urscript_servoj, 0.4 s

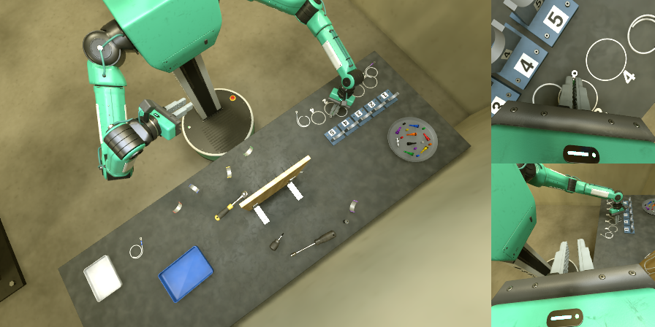R joints 53 35 -16 119 -58 95 -26, 420 -133 550, -27 83 -48, 95 31 0, 16. L joints 24 50 -31 73 75 -69 116, 591 466 20, 16 -32 -93, -90 -43 -1, 4. Torso joints 789. Base. Camera 818 -134 1183, -22 7 -97, 57 82 -8
servoj([0.9271, 0.6150, -0.2749, 2.0844, -1.0110, 1.6497, -0.4480]) # right
rq_move(218) # right
servoj([0.4178, 0.8786, -0.5460, 1.2810, 1.3032, -1.1959, 2.0248]) # left
rq_move(247) # left
set_torso([0.789])
set_base([0.000, 0.000, 0.0000])

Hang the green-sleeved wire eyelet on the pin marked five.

servoj([0.5081, 0.9601, -0.5335, 1.3928, 1.3838, -1.4031, 1.8899]) # left
rq_move(255) # left
